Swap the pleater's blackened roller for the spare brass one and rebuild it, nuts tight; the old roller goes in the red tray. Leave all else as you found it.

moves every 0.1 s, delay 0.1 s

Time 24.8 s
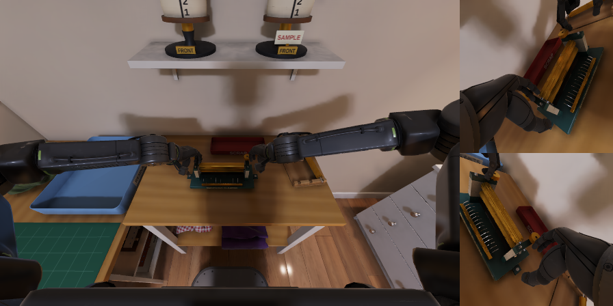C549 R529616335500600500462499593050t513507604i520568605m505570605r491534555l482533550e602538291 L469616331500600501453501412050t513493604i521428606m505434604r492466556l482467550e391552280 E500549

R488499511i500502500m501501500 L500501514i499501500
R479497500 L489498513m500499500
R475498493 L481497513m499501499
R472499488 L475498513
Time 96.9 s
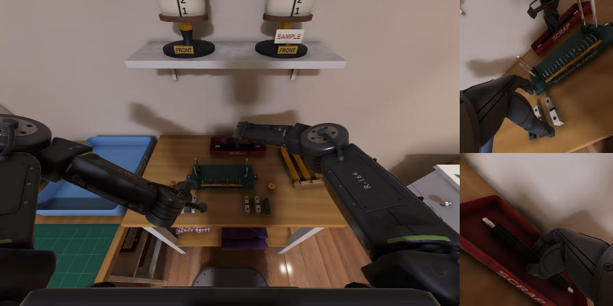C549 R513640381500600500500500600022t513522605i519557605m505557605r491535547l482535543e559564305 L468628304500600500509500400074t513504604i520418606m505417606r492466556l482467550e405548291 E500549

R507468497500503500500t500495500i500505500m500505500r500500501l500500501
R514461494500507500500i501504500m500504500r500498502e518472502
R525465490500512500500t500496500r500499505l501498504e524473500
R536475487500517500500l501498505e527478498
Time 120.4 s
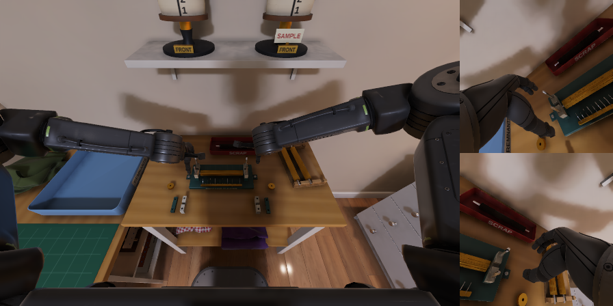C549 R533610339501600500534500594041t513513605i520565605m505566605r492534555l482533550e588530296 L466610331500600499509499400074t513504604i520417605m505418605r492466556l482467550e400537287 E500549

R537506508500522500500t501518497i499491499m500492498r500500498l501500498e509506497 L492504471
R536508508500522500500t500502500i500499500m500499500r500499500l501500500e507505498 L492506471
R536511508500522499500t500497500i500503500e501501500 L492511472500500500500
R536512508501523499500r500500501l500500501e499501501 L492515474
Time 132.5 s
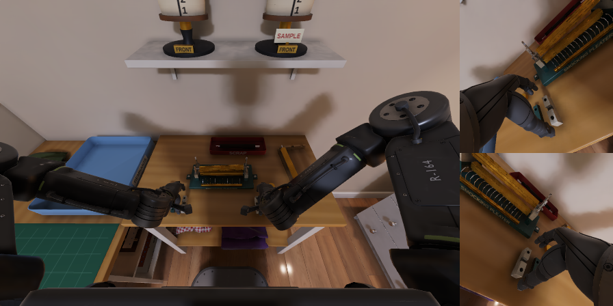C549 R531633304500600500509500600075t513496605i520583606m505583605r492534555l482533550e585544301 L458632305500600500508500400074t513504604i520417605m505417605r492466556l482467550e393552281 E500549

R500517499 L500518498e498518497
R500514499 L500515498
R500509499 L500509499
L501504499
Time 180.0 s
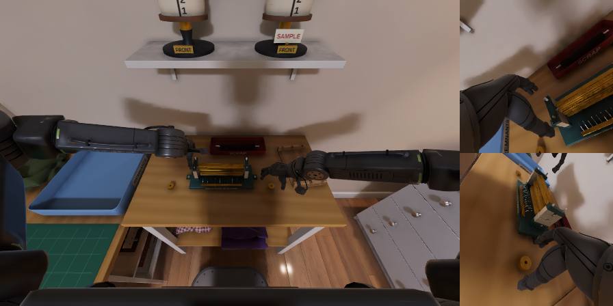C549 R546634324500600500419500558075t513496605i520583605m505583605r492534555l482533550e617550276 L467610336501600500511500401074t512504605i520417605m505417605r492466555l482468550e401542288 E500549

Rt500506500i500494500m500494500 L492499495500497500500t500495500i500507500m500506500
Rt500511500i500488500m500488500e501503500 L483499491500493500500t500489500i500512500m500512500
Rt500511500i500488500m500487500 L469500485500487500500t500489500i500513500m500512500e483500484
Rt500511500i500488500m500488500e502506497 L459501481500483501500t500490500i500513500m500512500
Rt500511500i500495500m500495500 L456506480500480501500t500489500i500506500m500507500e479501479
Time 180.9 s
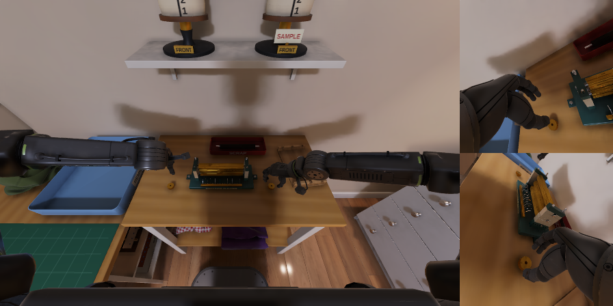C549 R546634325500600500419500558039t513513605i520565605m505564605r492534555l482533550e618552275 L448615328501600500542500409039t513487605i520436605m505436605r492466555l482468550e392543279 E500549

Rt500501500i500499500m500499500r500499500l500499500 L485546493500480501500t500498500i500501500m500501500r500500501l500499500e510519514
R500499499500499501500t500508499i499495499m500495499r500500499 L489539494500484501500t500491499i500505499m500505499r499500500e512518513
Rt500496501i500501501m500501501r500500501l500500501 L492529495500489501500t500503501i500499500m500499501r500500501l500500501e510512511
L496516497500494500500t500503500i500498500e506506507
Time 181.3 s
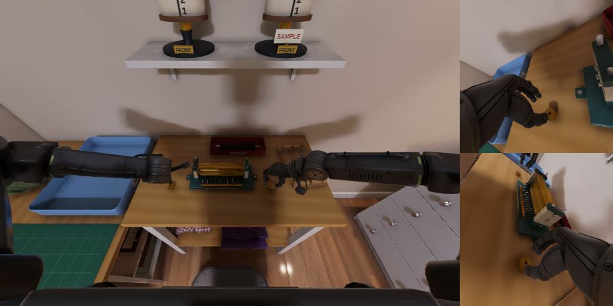C549 R546634324500600500418500558030t513519604i520561605m505561605r492533555l482532550e618552275 L442630325500600500562500422030t513481604i520439605m505439605r492466555l482467550e394549283 E500549

L498507498500497500500
Ri500501500m500501500 Lm500499500
hold
hold
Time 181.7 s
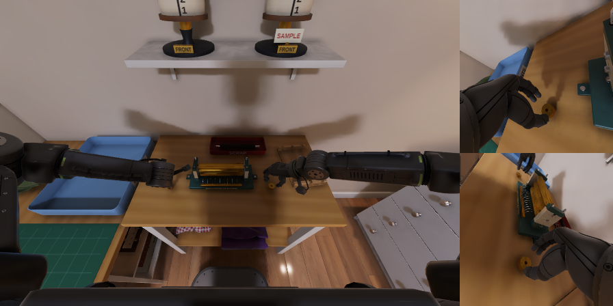C549 R546634324499600500418500557034t513517605i520563606m505562605r492534556l482533550e618551275 L441634325500600500567500425034t513484604i520437605m505438605r492466556l482467550e396551284 E500549

hold
R499504498 L500503499
R499508498500500499500 L500508498
R499514498 L500513498500501500500
R500517498 L500516498
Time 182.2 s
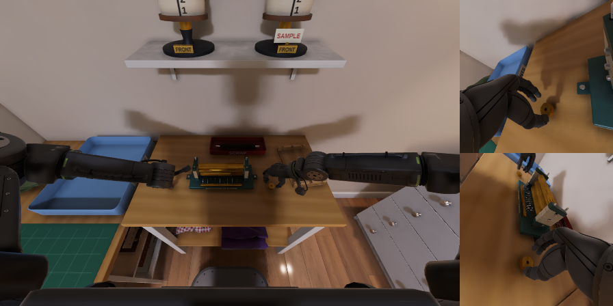C549 R546636324500600500418500557034t513517605i520563606m505563605r492534556l482533550e618552275 L441636325500600500566500425034t513484604i520437605m505438605r492466556l482467550e396551284 E500549

R500516499 L500515499
R500513499 L500512499
L500507499501500500500
R500503499
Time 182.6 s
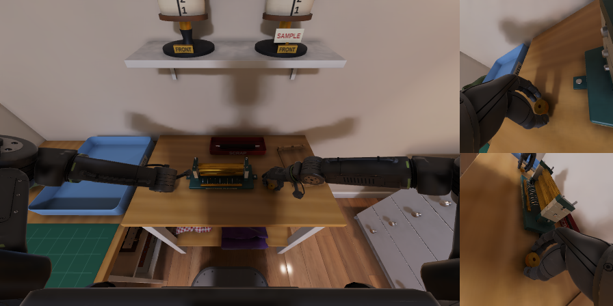C549 R546641324500600500418500557034t513517605i520563606m505563605r492534556l482533550e616555276 L441641324500600500566500425034t513484604i520437605m505438605r492466556l482467550e397554285 E500549

hold
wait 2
Rt500506500i500494500m500495500 Lt500495500i500505500m500505500
hold
Rt500506500i500494500m500495500 Lt500495500i500505500m500505500
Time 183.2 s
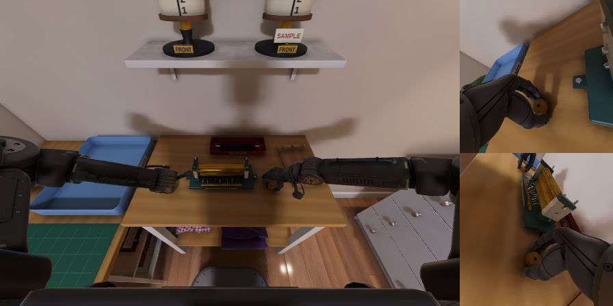C549 R546642324500600500418500557031t513518605i520562606m505562605r492534556l482533550e616556277 L441641324500600500566500425032t513483604i520438605m505439605r492466556l482467550e397555285 E500549

Rt500505500i500494500m500495500 Lt500496500i500505500m500505500
Rt500500499i500494500m500495500 Lt500496500i500505500m500505500
Rt500504499i500497499m500498499 Lt500501500i500501500m500506500
Rt501512497i499496498m500497498r500500498l500500498 Lt500496499i500502499m500502499l500500499
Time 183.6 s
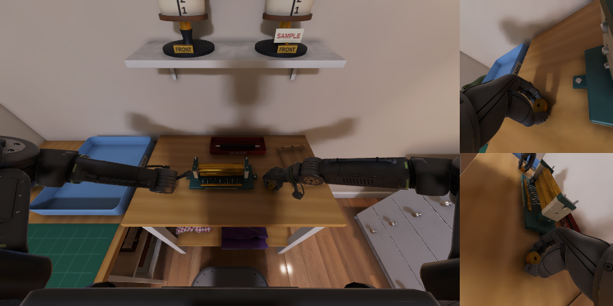C549 R546642324500600500418500557022t513521605i520555606m505556606r492534556l482533550e616556277 L441641324500600500566500425022t513479605i520444606m505445606r492466556l482467550e397555285 E500549

Rt502520494i499494497m500495497 Lt501488497i499505499m500504498r500500498l500500498
Rt502520494i499492498m500493497r500500497l501500498 Lt501482495i499507498m500505497l501500498
Rt501518494i499491497m499491497l501501498 Lt501484496r500500497l501500498
R499495499r500500498 L500496499t501484496i499509498m499508497l501500498
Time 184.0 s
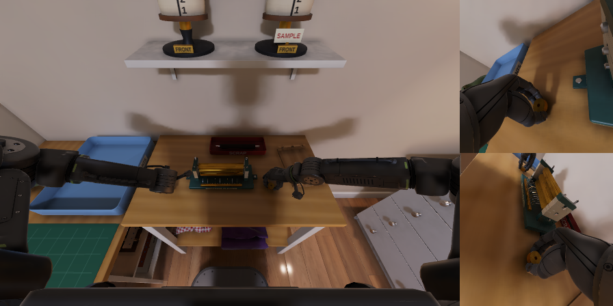C549 R546642324500600500418500557020t513524604i520555605m506557605r492534554l482533548e616556277 L441641324500600500566500425020t513478604i520445605m505446605r492466554l482467549e397555285 E500549

R499487499r500500498l500500498 L500490499r500500498
R500475499500498500500m500491497r500500498l500500498e505488495 L500480499500499500500i499509497r500500498l500500498e498488498
R500463499500493500500e507484492 L500470499500496500500t502483495r500500498l500500498e501474501
R500457499500487500500r500500498l500500498e506482492 L500461499500492500500r500500498e508459506
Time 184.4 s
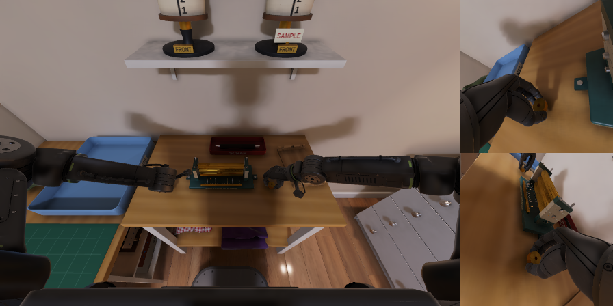C549 R546638324500600500418500557019t513524604i520555605m505556605r492534551l482533546e617554276 L441639324500600500566500425019t512478604i520445606m505446605r492466552l483467547e397553285 E500549

R500456499500482500500 L500456499500488500500t502482494i498509497r500500498l500500498e516448509
R499458499500479500500r500500498l500501498 L501454500500484500500r500500498l500499498e520445508
R497460500500478500500 L502454500500482500500e523447506
R494463502500478500500 L505458502499481501500e526452506
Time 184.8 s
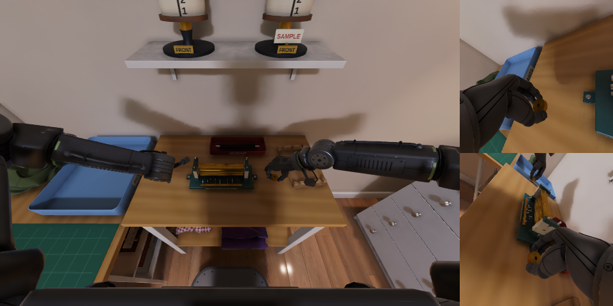C549 R546624324501600500409501541019t513524604i520555605m505556605r492534549l482534544e619548273 L441625324501600501575500434019t513477604i520445605m505446605r492466549l482467544e400538287 E500549

R490467505500478500500r500501499l500501499 L510462505499481501500r499499499l500499499e531458508
R484473509500478500500 L517470511499481500500e538466512
R478479513499478501500 L526477516500481500500e545475517
R471486518499478500500 L534486521500482500500e552484521
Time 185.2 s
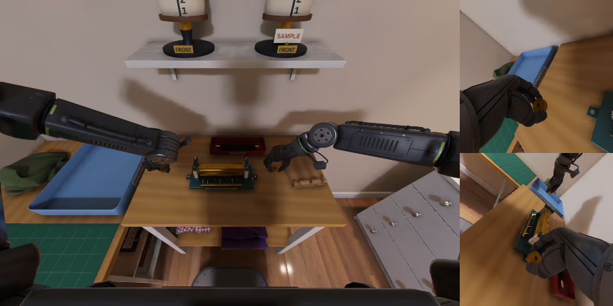C549 R543612326501600500401501516019t513524604i520555605m505556605r492534548l482535543e617546276 L444612326500600500588500452019t513477604i519445605m505446605r492466548l482466543e410523289 E500549

R465492522500478500500r499501499 L540492524500482500500r500499499e558492523
R461496525501478500500 L543497526500483500500e559498521
R458498526500478500500 L542498525500484500500e559502518
R461500523500480501500 L537500522500487500500e551506514
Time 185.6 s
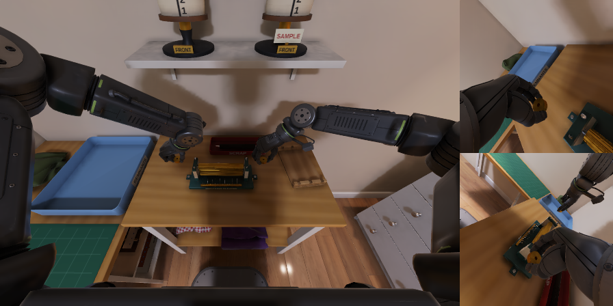C549 R532608333501600500401501489019t513524604i520555605m505556605r491535547l482535542e605547288 L456608334500600500596500473019t513477604i519445605m505446605r491465547l482465543e429519296 E500549

R466503518500484501500 L529503516501490499500e540508510
R476504512501489501500 L519504510501494499500e526508507
R487502506501494500500 Le514505504
R495500501
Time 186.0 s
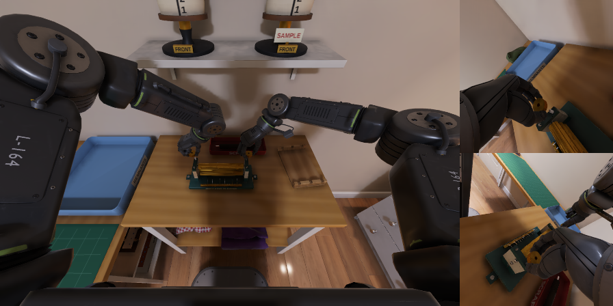C549 R520609341500600499406500467019t513524604i520555605m505556605r491535547l482535542e589550298 L468609341500600500599500487019t513477604i519445605m505446605r491465547l482465543e445520300 E500549

hold
hold
hold
hold
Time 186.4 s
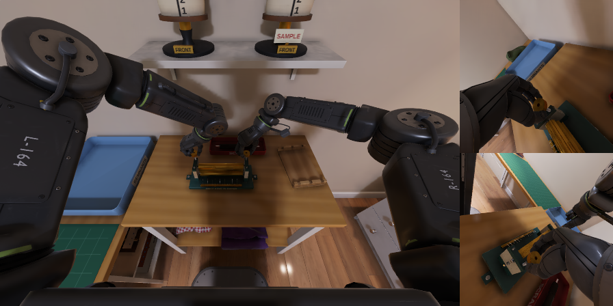C549 R519610341500600500406500466019t513524604i520555605m505556605r491535547l482535542e589550299 L468609342500600500599500487019t513477604i519445605m505446605r491465547l482465543e445520300 E500549

R501504499 L500504499500499500500
R503508499501500500500 L500509498
R503510499 L500511498t501483495i499510497r500499500
R502510499 L500510498
R501510499 L500509498
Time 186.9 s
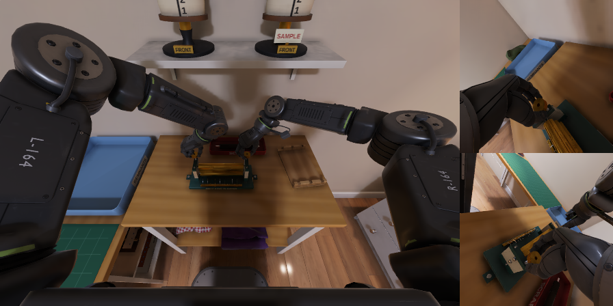C549 R520612341500600500406500466019t513524604i520555605m505556605r491535547l482535542e589551298 L468612341500600500599500488019t513477604i519445605m505446605r492465547l482465543e445522301 E500549

R500509499500503500500 L499508499500502500500
R500506499500517500500 L499506499500516500500
R500502499501533500500e519490491 L500503499500533500500
R500500499501545500500 L500500498500545500500e476492494
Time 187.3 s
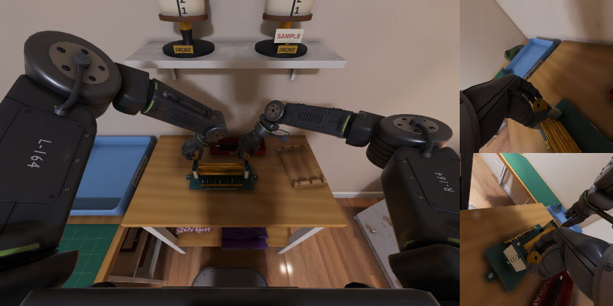C549 R520615341500600500404500472019t513524604i520555605m505557605r491535547l482535542e590553298 L468615341500600500598500482019t512478604i520445605m505447605r492464547l482465543e445524301 E500549

R500500499500547501500 L500500499500547500500
R500500499500534502500 L500501499500534500500
hold
R501500499500506501500
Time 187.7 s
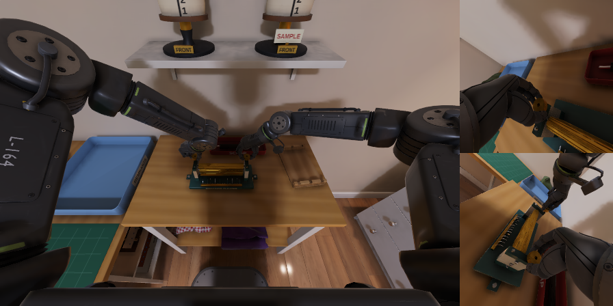C549 R520615342500600501402500521019t512524604i520555605m505557605r491535547l482535542e597545295 L469615342500600500578500437019t513477604i520445605m505447605r492464547l482465543e438521300 E500549

hold
Rt503516495i498490498m500490496r500501500
hold
Rt501508498i499495499m500495498 Lt500491498i500505499m500504499
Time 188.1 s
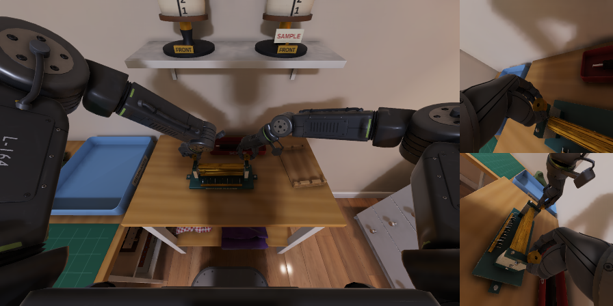C549 R520615342499600501404499526019t512524604i520555605m505557605r491535547l482535542e597544294 L469615342500600500575500433019t513477604i520445605m504447605r492464547l482465543e437520299 E500549

R502500499t499500500i500500499m499500500r500499500 L501501498t499500500i500501500m500501500
R503500499499500499500t499499500i500501499m500501500 L503501497t500501500i500499500m500499500
R505500498t500498500i500501500m500501500e501497499 L504501495t500501500i500498500m500498500
R507500497t500498500i500501500m500501500 L506500494t500502500i500498500m500498500
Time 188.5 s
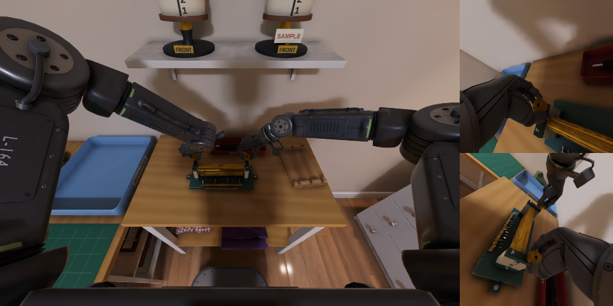C549 R521615342500600501404499526022t513524604i521557605m505559606r491535547l482535542e598544294 L469615342500600500575500433022t513478604i520443605m504445606r492464547l482465543e437520299 E500549

R509500497t500497500i500501500m500501500 L507500493t500503500i499499500m500498500
R510500496t500491500i499506499m500506499r500500503l500499503 L508500492t500508500i499494499m500492499r500500501l500500502
R510500496t500486500i499512499m500511499r500499503l500499502 L508500492500500500500t500513500i499488499m501486498r500502505l500501502
R511500501t500488500i498511499m500511498r500499506l501498505 L512500497i499488499m501486498r500501504l500502505
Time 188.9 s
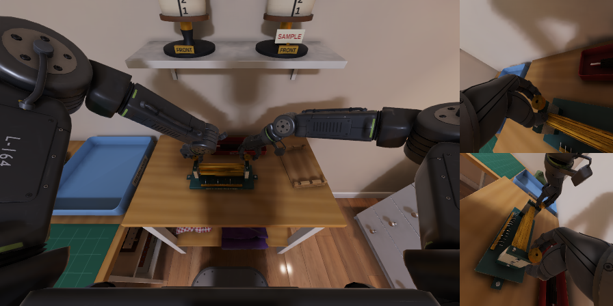C549 R523615341500600500404500527033t512520604i521564606m505566606r491535548l482535543e599544293 L471615340500600500575500433033t513482604i520435606m504437606r492464547l482465543e439520299 E500549

R513500511i498508499m500507499l500499502 L518500505i500492499m501490498l500501503e506513506
R514500517t500497500l501498503 L521500509m501495499r500500502e507516507
R515500516i497498500m500497500r500500502l501499502 L520500506i501503500l501500501e509514506
R515500507t500499500i498495501m500496501r500500502 L516500498i500505501m501503501r500500502
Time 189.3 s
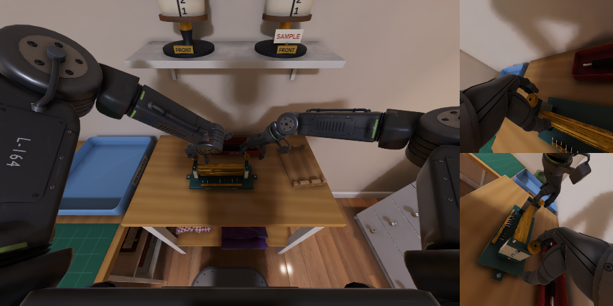C549 R526615344500600500404500526058t512508604i520580604m505577604r492534553l482533547e600546293 L475615341500600500575500433058t513492604i519423604m505421604r492465552l482467547e441523301 E500549

R513498496501500500500i500495501m500496501l500500501 L511499490m500505501l500500501
R509498486i501496501l500500501 L502499483m499506501r500500502l500500501
R502499477 L493499478i500501500l500500501
R496500471i502497500e509491492 L484500476m498505501l500500501
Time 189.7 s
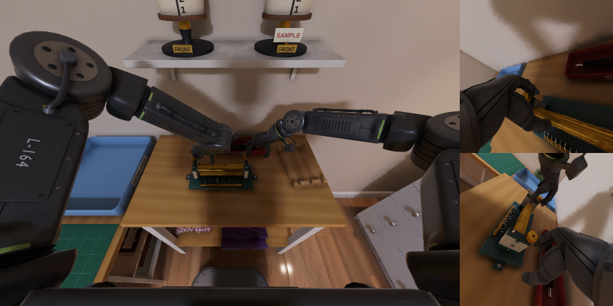C549 R531615344500600500404500526054t512507604i518574605m505572605r492534555l482532549e602546290 L480615339500600500574500433054t513493604i520428605m507424605r492465554l482467548e442524301 E500549

R490500466i502499500e505489495 L477500474m497505501r500501501l500500501e486490494
R484500469i503503500 L471500476m493505500e487490494
R479500475i503502500m502503500 L468502484m492500500e486493495
R477501489i501501500m502510501 L475502498m496498500
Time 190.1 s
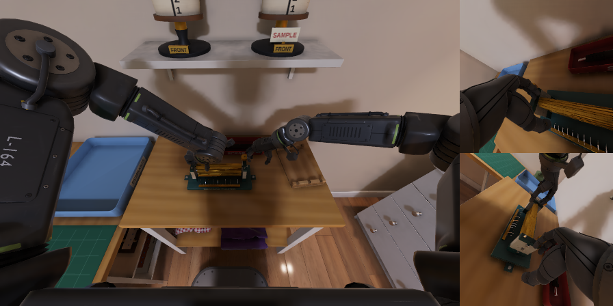C549 R529615335499600501404499528047t512507604i519571605m502563604r492534555l482532549e603542287 L473615331499600501573501432049t513493604i520432605m507432605r492466555l482467549e436520299 E500549

R482503504m503512501 L485502510i500496500m500498500
R491502514m501504500 L498501517i500499500
R499500520m501500500 L509499520
R504499524m499498500 L516498520
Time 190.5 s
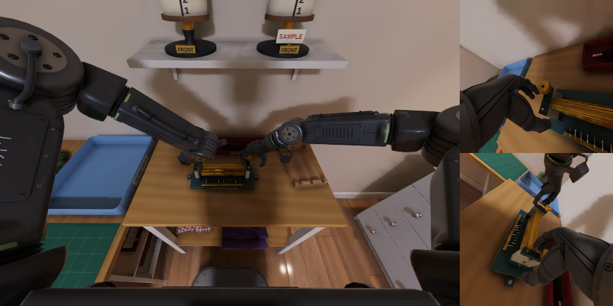C549 R525616335500600500404500527053t512507604i520571605m506574605r492534555l482532549e603542290 L470616333500600500574500433052t513493604i520428605m505429605r492466556l482467550e436520299 E500549

R508499527m498496500 L521498521
R513500525m498493499 L523499517i502505500
R517500519m499494499 L524500509i501506500
R518500508i498494500m500499500 L520500499i500502500
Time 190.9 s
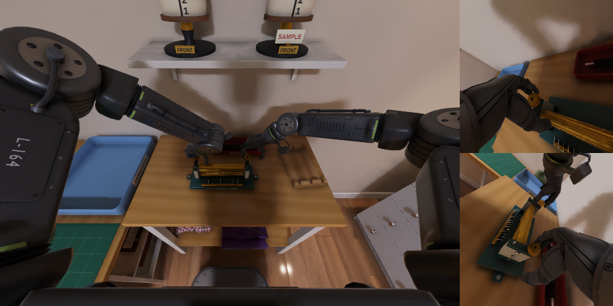C549 R526616344500600500403500526055t512507604i521577605m505572605r492534555l482532549e601546292 L475616341500600500575500434055t513493604i520427605m504423605r492466556l482467550e441523301 E500549

R515499496i499494500 L513499489i500500501m501506500
R508498485i500498500 L502499482i500499500
R501498477i500501500m500501500e509491492 L491499478m500501500
R495500471 L483500476m499500500
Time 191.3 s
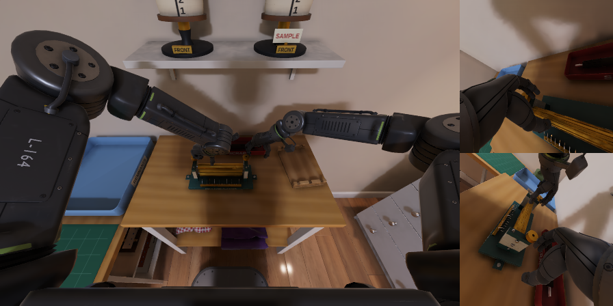C549 R531616344500600501404500526051t512507604i519570605m505571605r492534555l482532549e602547290 L479616339499600500575500433052t513493604i520429606m506428605r492466555l482467550e443524301 E500549

R490500467 L476500474m497500500
R485501469i504505501 L471501477
R479501477m502504500 L471503487m496493501
R479502490i501500500m502511502 L478503500i499495500m497497500
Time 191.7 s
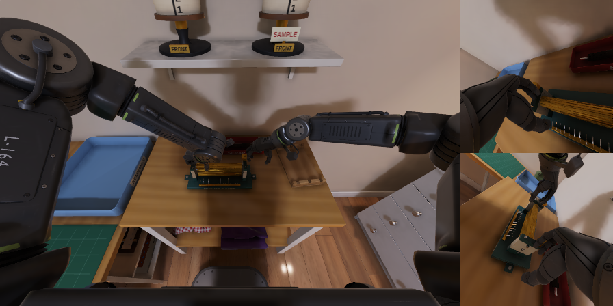C549 R529614336499600501404499528048t512507604i519572605m503562604r492534555l482532549e604542287 L473614331499600501574501432049t513493604i521433605m507431605r492466555l482467550e436521300 E500549

R483503503i500499500m502511502 L487502510m499499500
R492501513m501503501 L499500516i500499500
R498500520m500499500 L509499519
R503499524 L515498520
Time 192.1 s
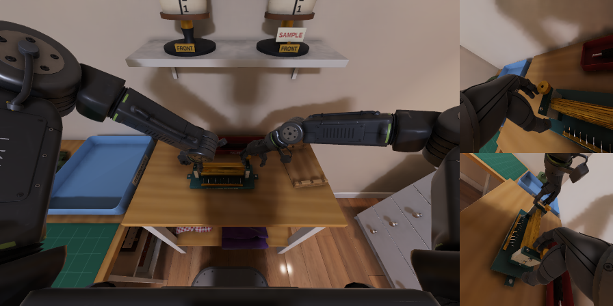C549 R525615335500600500404500526053t512507604i520572606m506574606r492534555l482532549e603542290 L470615333500600500575500433052t513493604i520428605m505428605r492466555l482467550e435521299 E500549

R508499528m498496499 L521498522
R513500526m498493499e495508504 L523500518i502506501e521506507
R517500519i498497500 L524500510i501506501m501503500
R518500507m500499500 L520499499i500502500
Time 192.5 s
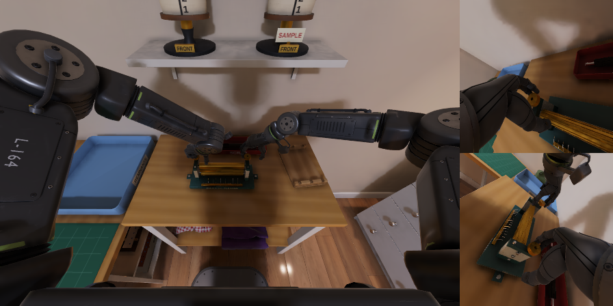C549 R526615344500600500403500526055t512507604i522577605m505572605r492534555l482532549e601546292 L475615341500600500575500434055t513493604i520427605m504423605r492466555l482467550e440524301 E500549

R515499496i499495499m500501500 L512499489m501506500
R508498485i500498499 L502499482i500499500m500502500
R501499477i500501500 L492499478i500499500m500499500
R496500471 L484500476m499500500
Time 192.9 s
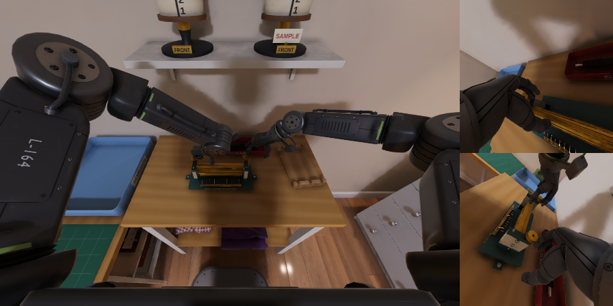C549 R531616344500600501404500526051t512507604i519570605m505571605r492534555l482532549e602547290 L479616339499600500574500433052t513493604i520429605m506428605r492466555l482467550e442524301 E500549

R490500467i502503501 L476500473m496501500
R484501469i504505500e500491499 L471501476m493501500
R479501477m502504501 L470502486m494495501
R479502490i501500500m502511502 L477502500i499496500m498497501e489499497
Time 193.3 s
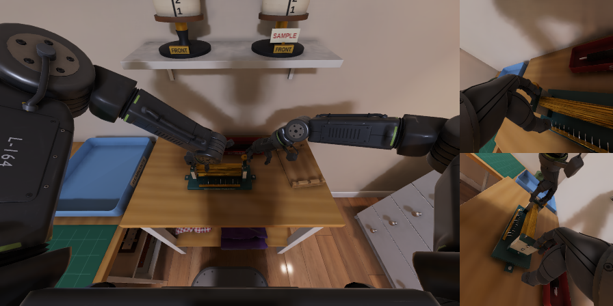C549 R529615336499600501404499528048t512507604i519572605m503562604r492534555l482532549e604544287 L473615331499600501574501432049t513493604i521432605m506431605r492466555l482467550e435522300 E500549

R483503503m503511502 L486502511m500499500e495499499
R492501513m501503500 L498500517m501500500
R499500520m500499500 L509499519m501500500
R499499520 L509498518
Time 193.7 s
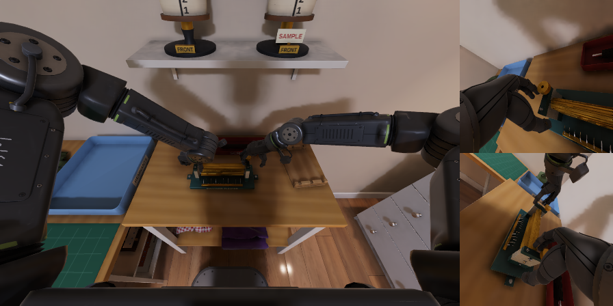C549 R525616335500600500404500526054t512507604i520572605m506574606r492534555l482532549e603543290 L470616333500600500574500433052t513493604i520428605m504429605r492466555l482467550e435521299 E500549

R495499515m498495499 L503499516
R493500509m498493499 L498500511i502505500
Rm499495499 L497500505
Rm500499500 Li500501500
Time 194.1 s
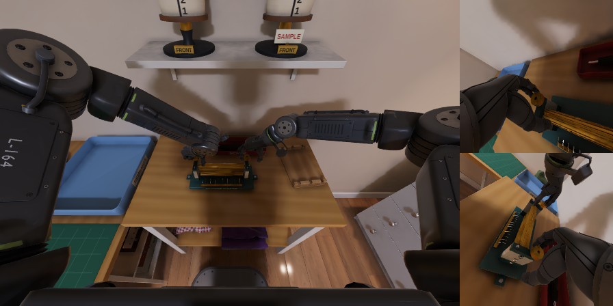C549 R523616341500600500403500526052t512507604i520572605m505572605r492534555l482532549e599545292 L471616339500600500575500434052t513493604i520428605m505428605r492466555l482467550e436523300 E500549

Rm500501500
hold
hold
R504499498 L503500496
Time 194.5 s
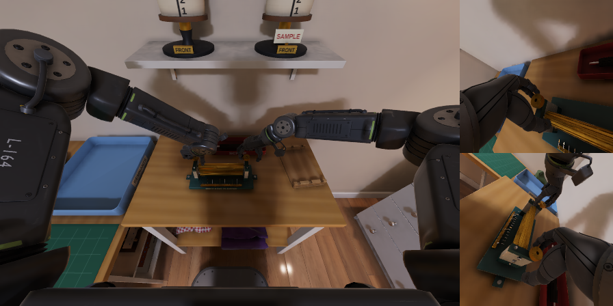C549 R522616341500600500404500526052t512507604i520572605m505571605r492534555l482532549e599545293 L470616340500600500575500433052t513493604i520429605m505428605r492466555l482467550e435523300 E500549

R509499498 L508500494
R512499506 L515499500
R513500515 L519499507
R515500517i499497500m501498500 L521499508
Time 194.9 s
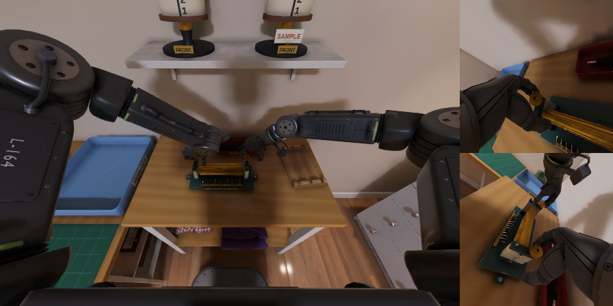C549 R525616342500600500403500526055t512507604i521576605m505573605r492534555l482532549e601546292 L473616340500600500575500434055t513493604i520427605m504425606r492466555l482467550e439524301 E500549

R517500513i498494500 L521500503m501506499e517503503
R517500501i498492500e505499496 L516500495m501508499
R513499491e508497494 L509499486m500507499
R505498481i500499500 L497498480m500502500
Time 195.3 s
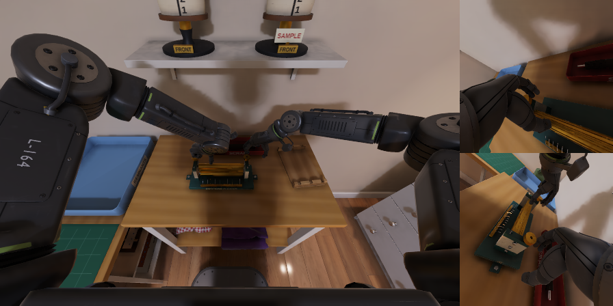C549 R530616345500600500404500526052t512507604i520571605m506571605r492534555l482532549e601547291 L479616340500600500575500433052t513493604i520428605m505428605r492466555l482467550e442524301 E500549

R498499474i501502500 L488499476
R492500469 L480501475m498500500
R487501467i502505500 L473502475
R481501473i503505500m501503500 L471503483m496493502
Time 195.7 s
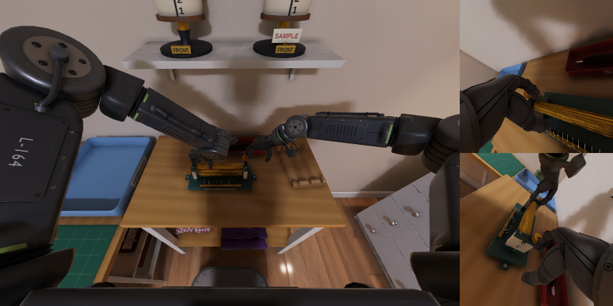C549 R530616339499600501404499527050t512507604i518568605m504569605r492534555l482532549e604545287 L477615334499600501574501432049t513493604i520429605m509435604r492466555l482467550e439522300 E500549

R479502483i501501500m502510502 L474503494m497494502
R481503498m502513502e489498509 L482502506i500494500m499498500
R487502508m502509501e486499511 L492501513i500498500m501500500
R496500516m501501500 L504499518
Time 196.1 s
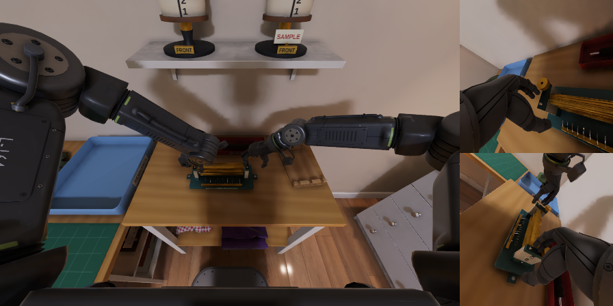C549 R526616334500600501404500527053t512507604i520572605m505572605r492534555l482532549e605543289 L470616332500600500574500433052t513493604i520429605m504428606r492466555l482467550e435522300 E500549

R501499522m500498500 L512498520e512505504
R506499526m499496500 L518498521i500501500e518506506
R510499528m497493499 L523499520i502504500e521506506
R515500523i499499500m498492499 L524500513i502506500
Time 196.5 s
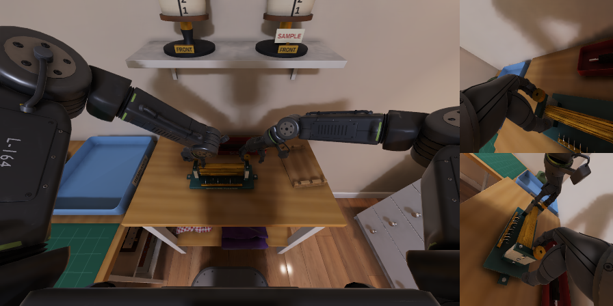C549 R525616340500600500403500526056t512507604i521573605m507577606r492534555l482532549e601545292 L472616338500600500575500434055t513493604i519423605m505428606r492466555l482467550e438523301 E500549

R517501514i498494500 L522500504m501505499
R516500501m500501500 L516499494m500507499
R512499490i499496500 L507499486i499499500
R505498480i500500501 L497499480m500501500
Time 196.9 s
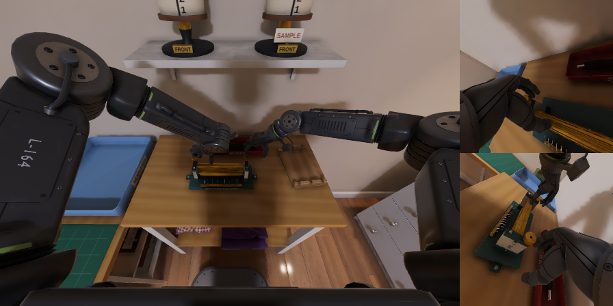C549 R529616346500600500404500526051t512507604i520571605m505570605r492534555l482532549e601547291 L479616341499600500575500434052t513493604i521429605m506428605r492466555l482467550e442524301 E500549

R499499474 L488500477m500499500
R493500469 L480500474
R487501467i503504500e504491496 L473501474
R481501473i503504499e498491501 L470502481m495496501
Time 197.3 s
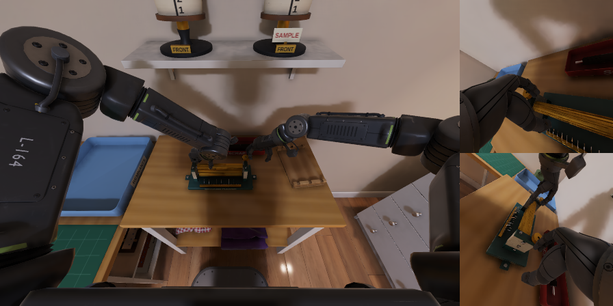C549 R530616339499600501404499527050t512507604i518569606m504571605r492534555l482532549e604546287 L477615334499600500573501432050t513493604i520429605m510433604r492466555l482467550e439522300 E500549

R478502483i501501499e492494506 L473503493m496495501
R481503497m502511502 L482502506i500495500m499499500
R487502508i499500500m502507501 L492501514i500499500
R496500517m501501500 L504499518m501500500e505501502
